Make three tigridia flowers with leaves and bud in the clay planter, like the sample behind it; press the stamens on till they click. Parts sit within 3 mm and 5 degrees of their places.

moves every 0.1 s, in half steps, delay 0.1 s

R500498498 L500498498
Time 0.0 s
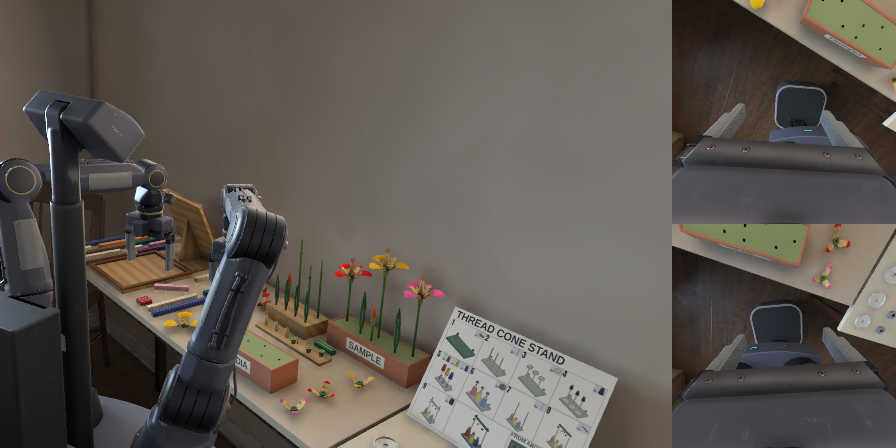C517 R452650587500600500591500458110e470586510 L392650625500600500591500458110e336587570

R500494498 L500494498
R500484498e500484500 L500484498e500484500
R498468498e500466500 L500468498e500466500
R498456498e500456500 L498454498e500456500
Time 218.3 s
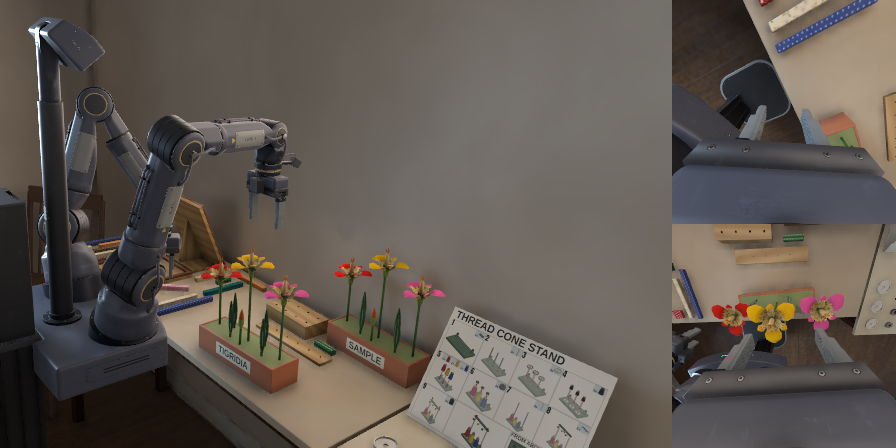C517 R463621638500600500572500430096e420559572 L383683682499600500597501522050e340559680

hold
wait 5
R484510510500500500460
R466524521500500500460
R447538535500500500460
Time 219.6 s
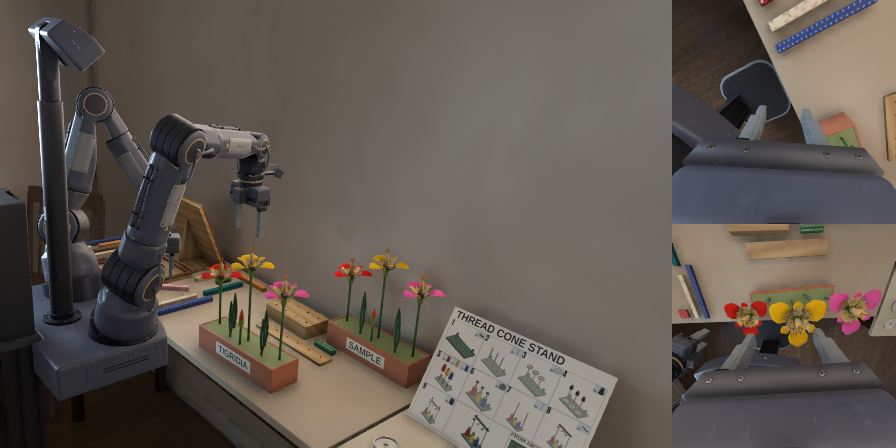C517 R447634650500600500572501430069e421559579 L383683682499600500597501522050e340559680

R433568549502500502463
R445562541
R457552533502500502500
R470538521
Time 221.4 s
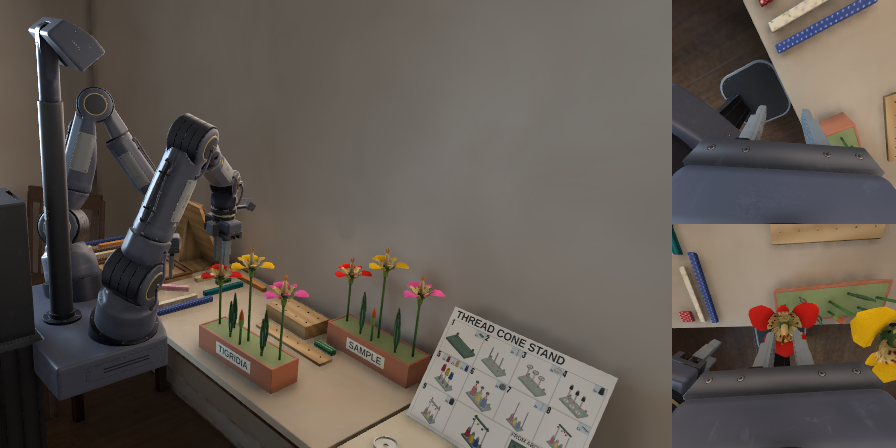C517 R431661662498600502572503430024e424561595 L383683682499600500597501522050e340559680

R498528498
R498518498
R498508498
hold
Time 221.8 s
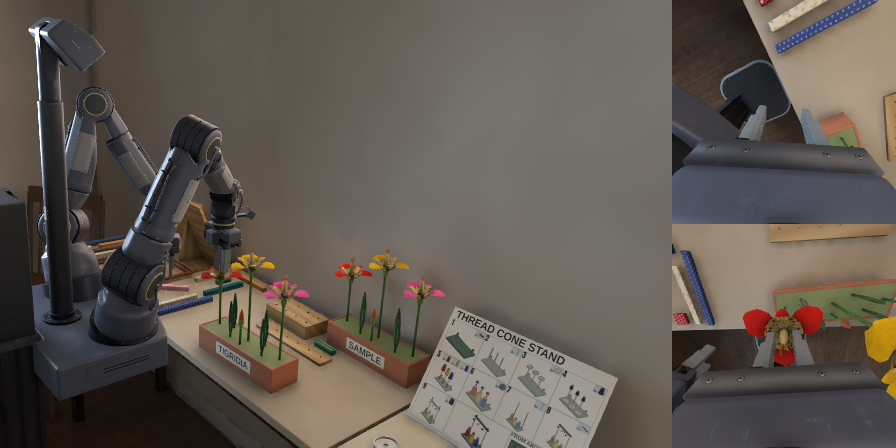C517 R431666662498600502572503430024e425562598 L383683682499600500597501522050e340559680

hold
R498500498500500500476
hold
hold
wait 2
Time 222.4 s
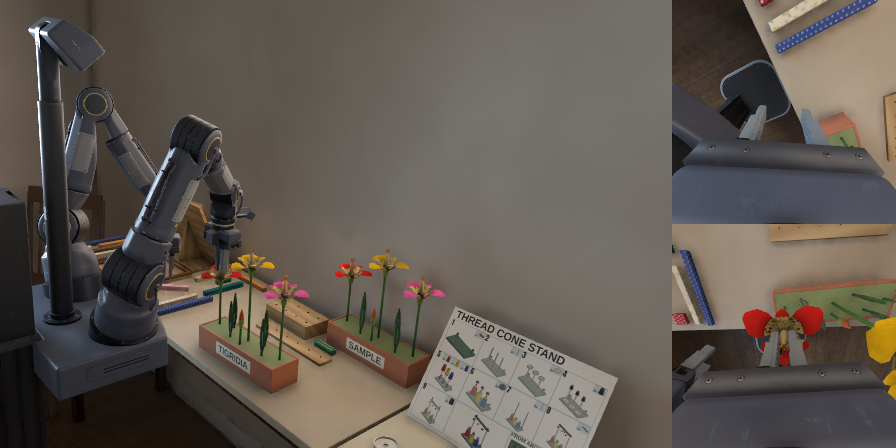C517 R431666662498600502572503430012e425562598 L383683682499600500597501522050e340559680

R500498498
R500496498
R500492500
R498490498
R498494498
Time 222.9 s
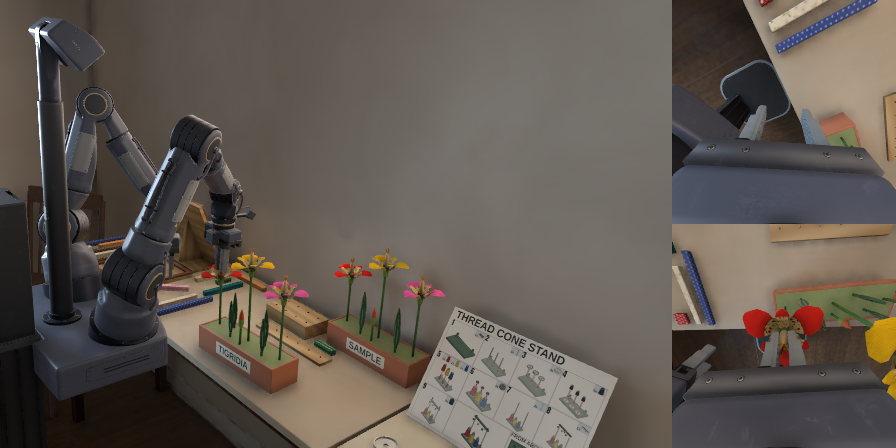C517 R431666662497600502572503430011e425562597 L383683682499600500597501522050e340559680

hold
hold
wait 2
R502500500498498494509
R504500500496496492500
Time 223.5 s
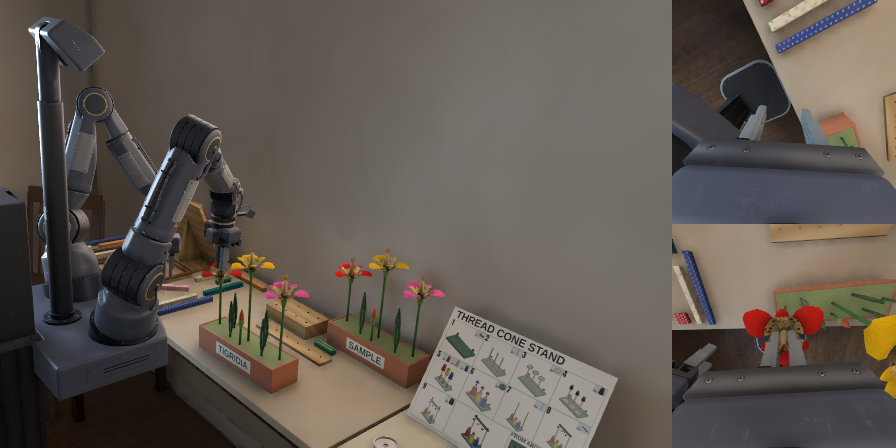C517 R431665662497600502572503430011e425562597 L383683682499600500597501522050e340559680

R502502500496496492500
R502502498498498494509
R500502496498500498509
R500500498500500500510
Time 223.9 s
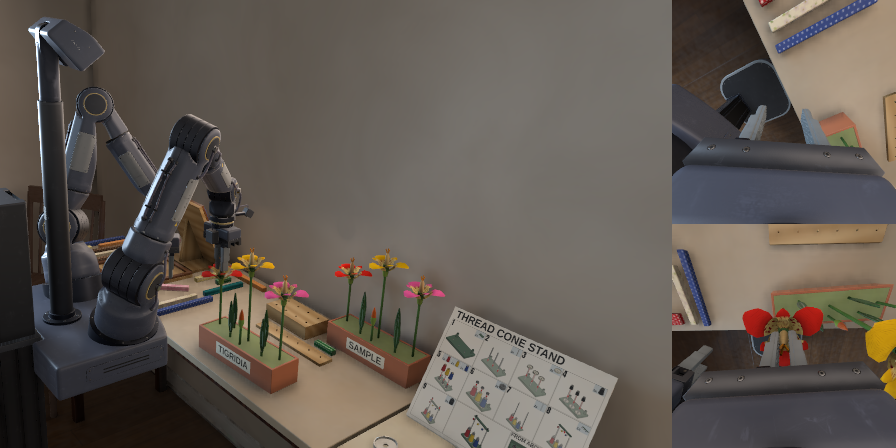C517 R432666663501600500573499432013e424562599 L383683682499600500597501522050e340559680

R500500498500500500508
hold
hold
hold
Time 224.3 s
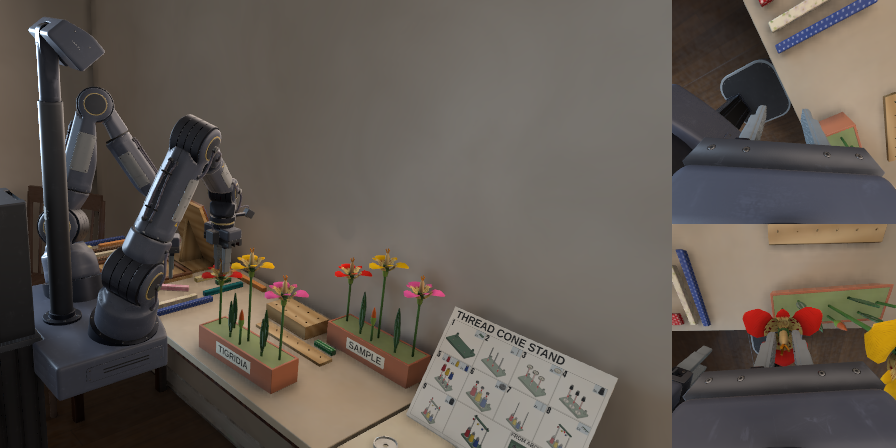C517 R432666663501600500573499432023e425562599 L383683682499600500597501522050e340559680

hold
hold
hold
R498480498
R498460498
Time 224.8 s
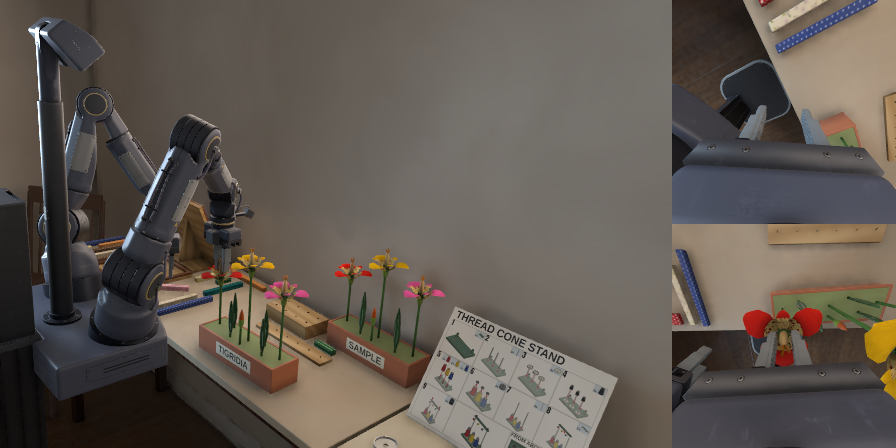C517 R432666662501600500573499432021e424562598 L383683682499600500597501522050e340559680

R498450498
R500450498
R510446492
R522440480500500500503
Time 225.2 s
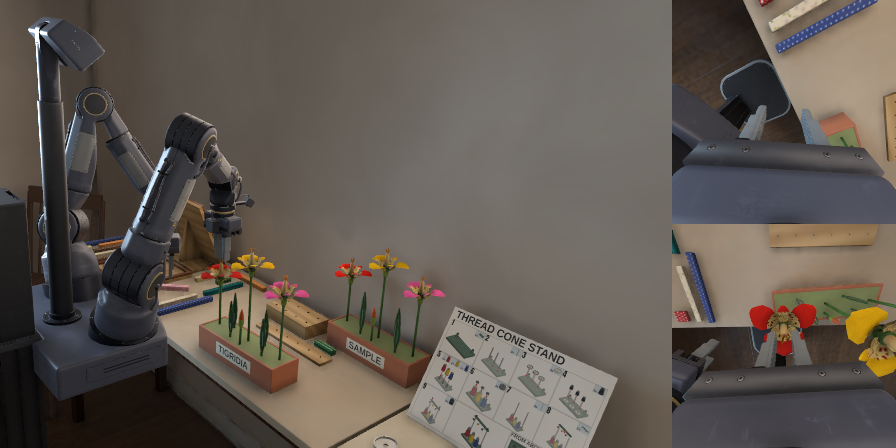C517 R432656663501600500573499432021e423561594 L383683682499600500597501522050e340559680

R537432465
R549426455
R557430445500502502500
R563438439
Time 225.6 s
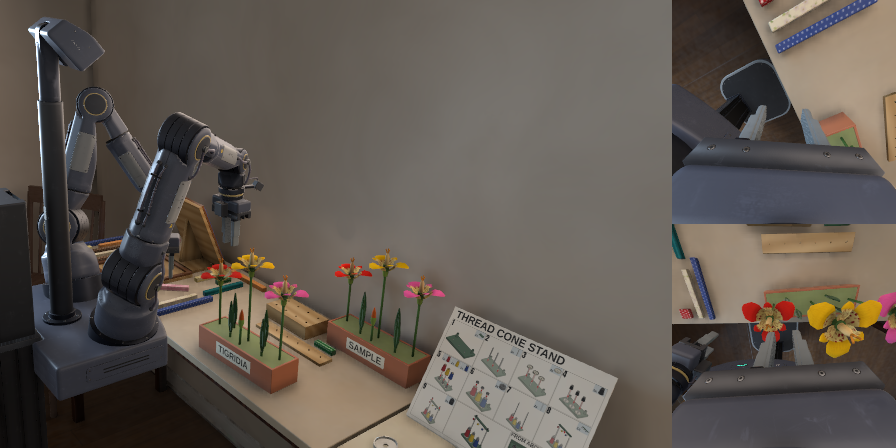C517 R440642656501600500573500432024e421559583 L383683682499600500597501522050e340559680

R567456431502500500500
R570474424502500500500
R572496424500502502500
R574514426500502502500
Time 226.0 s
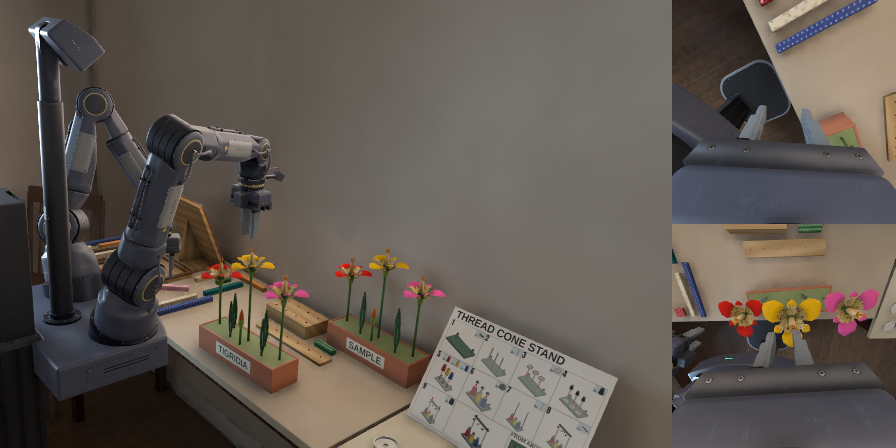C517 R454632641500600502573501432024e419559572 L383683682499600500597501522050e340559680

R573530430
R569538433500502500500
R559538441
R549538453500500500500
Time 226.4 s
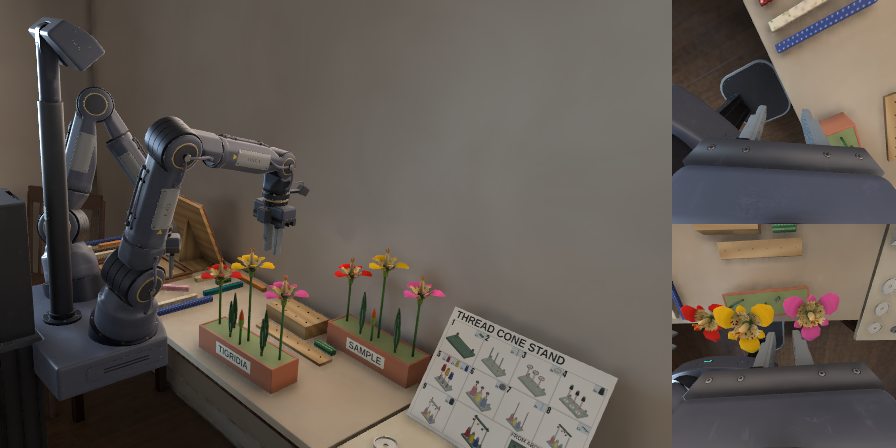C517 R471638626498600502572503431024e420560569 L383683682499600500597501522050e340559680

R531530469
R518520482
R506510492
hold
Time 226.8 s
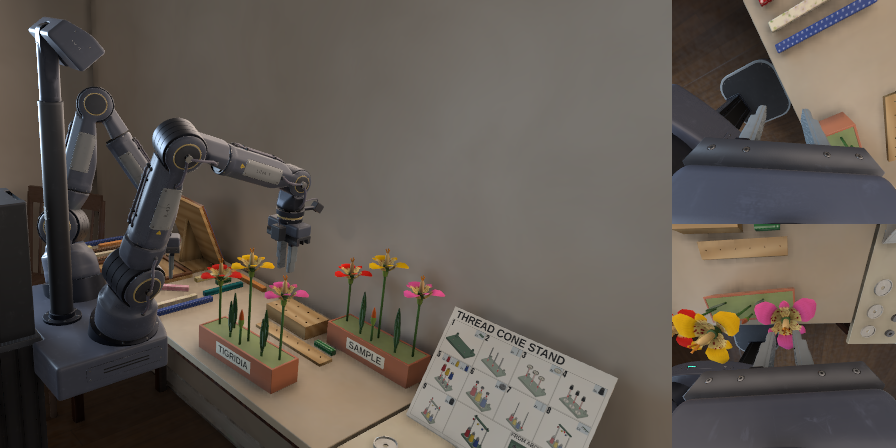C517 R479645618498600502572503431024e422560571 L383683682499600500597501522050e340559680

hold
hold
hold
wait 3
R496508500
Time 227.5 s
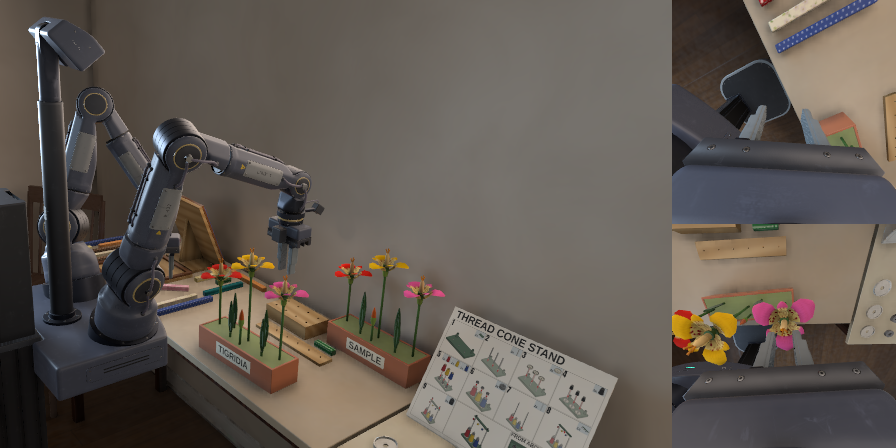C517 R479645618498600502572503431024e422560571 L383683682499600500597501522050e340559680

R496520500
R498530500
R498532500
R498532500
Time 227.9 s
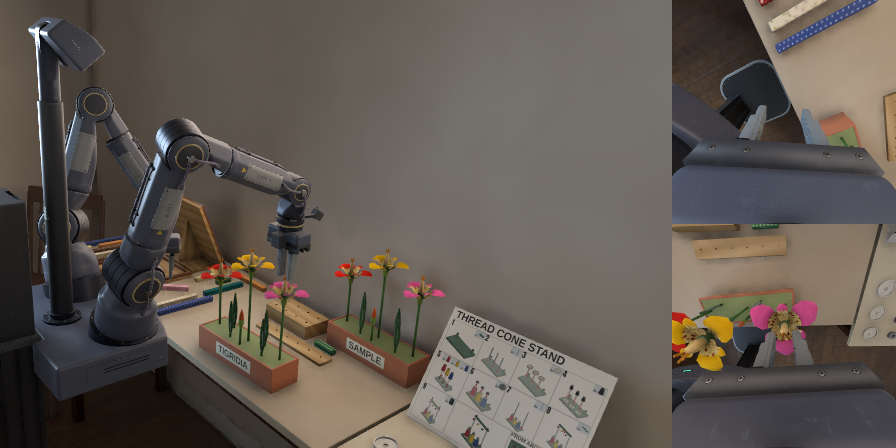C517 R479650618498600502572503431024e423561572 L383683682499600500597501522050e340559680

R498532498
R496526498
R496518500
R498508500
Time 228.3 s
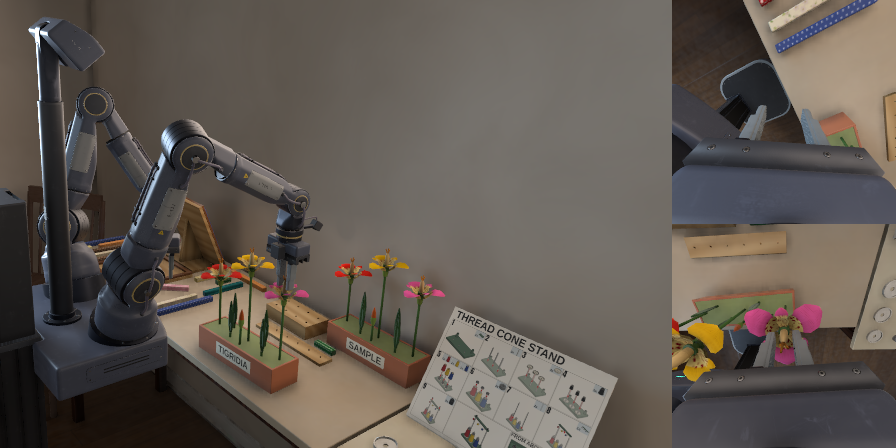C517 R479657618498600502572503431024e426561574 L383683682499600500597501522050e340559680

hold
hold
R498498500500500500476
hold
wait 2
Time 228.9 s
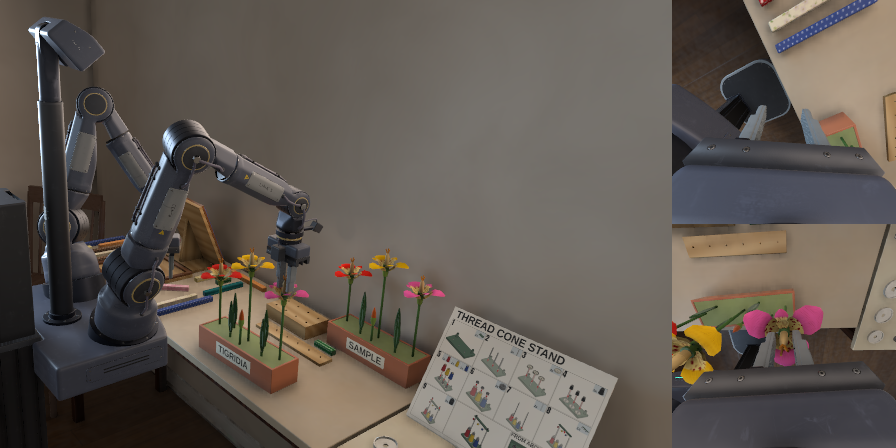C517 R479657618498600502572503431024e426561574 L383683682499600500597501522050e340559680

hold
hold
R498498498
R498494498
R498490498
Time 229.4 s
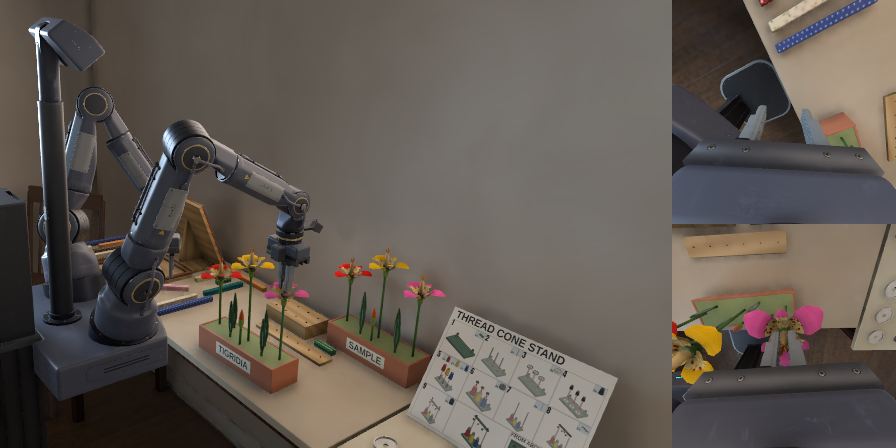C517 R479657618498600502572503431011e426561574 L383683682499600500597501522050e340559680

hold
hold
R498498500
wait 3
R496500498500500494509
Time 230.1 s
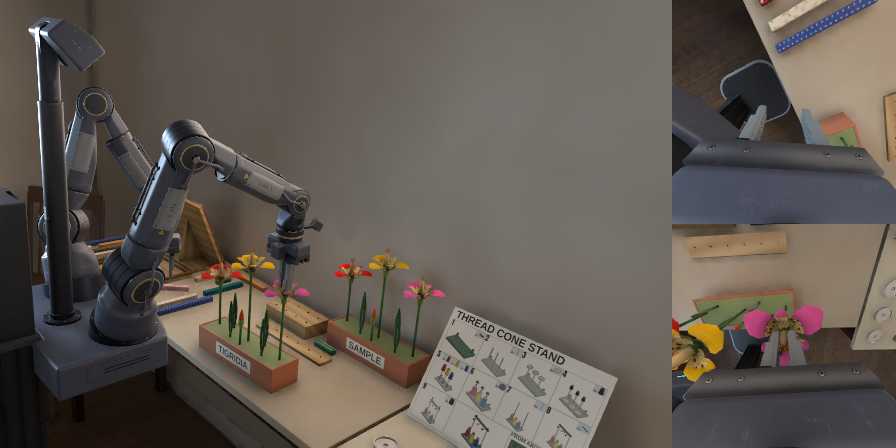C517 R479656618498600502572503431011e426561574 L383683682499600500597501522050e340559680

R496500496498502490500
R496500496498502492500
hold
R502502498
